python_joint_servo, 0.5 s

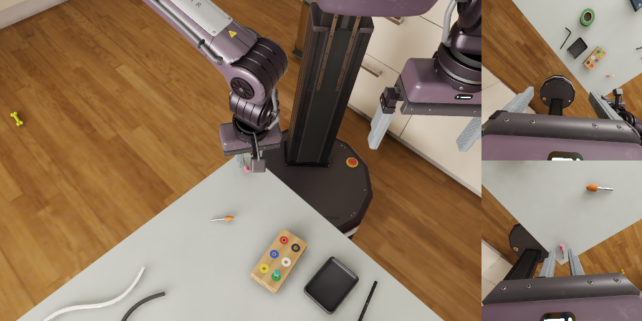R joints 99 56 -119 117 -73 0 -44, 368 -251 42, -12 -3 -99, 23 -97 0, 24. L joints 147 -8 -141 84 -32 61 -171, 512 -24 308, 0 0 -100, 0 -100 0, 110. Torso joints 763. Camera 840 -260 717, -57 -1 -82, -3 100 1
right.servo_j([1.720, 0.976, -2.070, 2.041, -1.283, -0.004, -0.775])
right.gripper.move(0.024)
left.servo_j([2.564, -0.143, -2.461, 1.459, -0.558, 1.073, -2.992])
left.gripper.move(0.110)
torso.move(0.763)

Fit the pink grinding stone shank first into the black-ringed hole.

right.servo_j([1.684, 0.969, -2.081, 2.018, -1.252, -0.031, -0.790])
